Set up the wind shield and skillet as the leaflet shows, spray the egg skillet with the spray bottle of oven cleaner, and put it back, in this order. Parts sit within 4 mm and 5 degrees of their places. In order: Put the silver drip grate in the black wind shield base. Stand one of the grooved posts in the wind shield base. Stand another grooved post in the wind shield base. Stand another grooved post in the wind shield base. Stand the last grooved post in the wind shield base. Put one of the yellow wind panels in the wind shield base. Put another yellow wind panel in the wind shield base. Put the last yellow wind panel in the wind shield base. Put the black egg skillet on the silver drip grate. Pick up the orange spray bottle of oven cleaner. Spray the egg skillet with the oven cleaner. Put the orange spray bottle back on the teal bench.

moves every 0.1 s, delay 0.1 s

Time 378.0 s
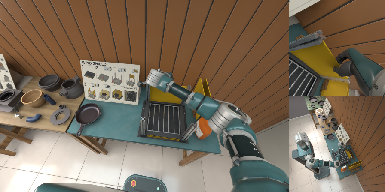C552 R536636374550586498513495599003t514539625i524557625m507557625r490543555l478542551e570593294

Rt500493500i500505500m500505500r500499501l500499501
Rt500492500i500506500m500506500r500499502l501498505
Rr500498506l500499503
Rm500502500r500499504l501498505
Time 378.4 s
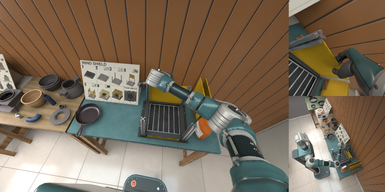C552 R536636374550586498513495599017t514531625i524563625m507563625r490542558l478541554e570593294

Rr500499507l500500503
hold
R499497499t501500500r500499503l500500502
R499485499r500500502
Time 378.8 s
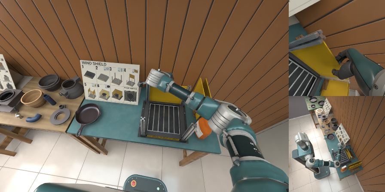C552 R536635374550586498513495599018t515531625i524563625m507564625r490541565l478540557e570593294

R500471499
R507464499500495500500r500500501l501500501
R515465497499490500500
R523477496499485500500
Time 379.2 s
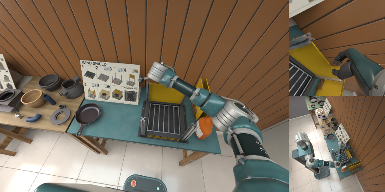C552 R540623374550586501506495600018t515531625i524563625m507563625r490540566l478540559e576588294

R527490495500482500500l500499501
R529499495500480500500e540492475
R528500495499480500500e538489474
R528499496499480499500
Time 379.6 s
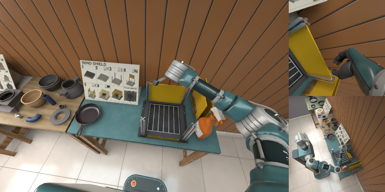C552 R551620373548586514478496598018t515531625i524563625m507564625r490540566l478539560e592584284

R528499495500480499500l501500500
R529499495500480500500
R529500495499480500500
R529500496499480500500
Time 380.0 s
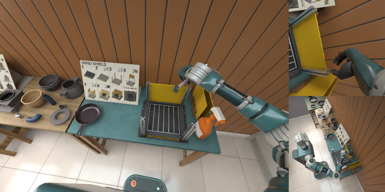C552 R564620372543586527451498587018t515531625i524563625m507563625r490540566l479539560e604580272

R529499496499480500500
R530499496499480500500
R530500495499480500500
R530500495500480500500
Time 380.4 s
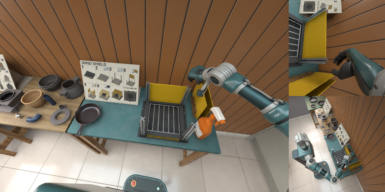C552 R576620371534586537428499569018t515531625i524563625m507563625r490540566l479539560e612574263

R530499496500480500500
R529499496499480500500
R529499497499480500500
R529499496500480500500
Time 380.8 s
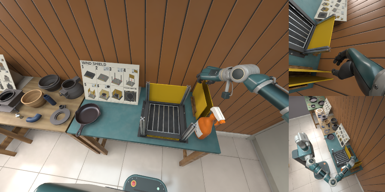C552 R587620370524587544413499549018t515531625i524563625m507564625r490540566l479539560e614572260

R529500496500480499500
R528506496499480499500
R525514497499481500500
R515522498500488500500
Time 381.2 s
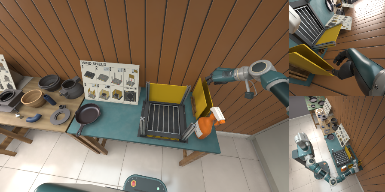C552 R601623369509587549402500520018t515531625i524563625m507563625r490540566l479539560e611575263

R505525499
R499521498500499499500
R499513498
R498506499
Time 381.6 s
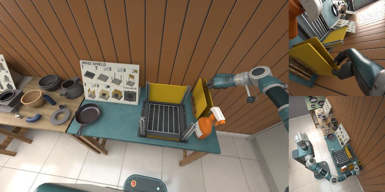C552 R602632368507587549401500515018t515531625i524563625m507563625r490540566l479539560e609579265

R499502499
hold
hold
R497506499
R496513499501500499500e498503503
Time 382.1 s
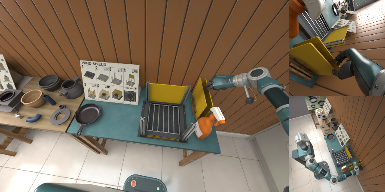C552 R602632368508587549401500515018t515531625i524563625m507563625r490540566l479539560e609579265

R496518499
R498517499
R498518499
R498516499
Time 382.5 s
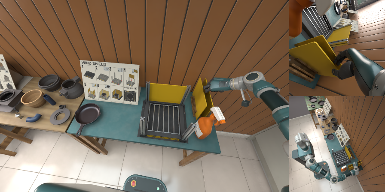C552 R602640368508586550401501515018t515531625i524563625m507563625r490540566l479539560e607582266

R498509499
R498503499
R497501499
Rm500503501
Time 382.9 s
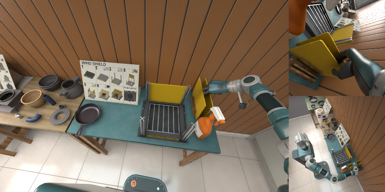C552 R602643369508586550401500516017t515531625i524563625m506561625r490540566l479539560e607583266

Rt500504500i500497500m500499501
Rt500506500i500495500m500496501
Rt500506499i500495500
Rt500506500i500495500m500495500
Rt500505500i500495500m500494500
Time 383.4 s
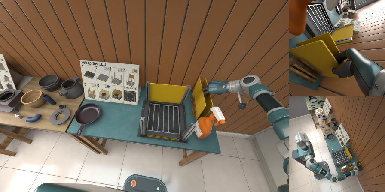C552 R602644369508586550401500515007t515536624i524559625m506557626r490540566l479539560e607583266

Rt500504500i500495500m500495500
Rt500500499i499494500m500499500
Rt500506498i499498499m500497498
Rt501512496i499497498m500495497r500500498l500500498
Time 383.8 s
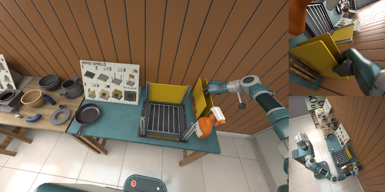C552 R602644369508586550401501515002t515537625i524553626m506554626r490540566l479539560e607583266

Rt502518494i499496497m500493496r500500497
Ri499495497l501500497
Ri498494498m499492496r500500497l501501497
Rt501515495r500500497
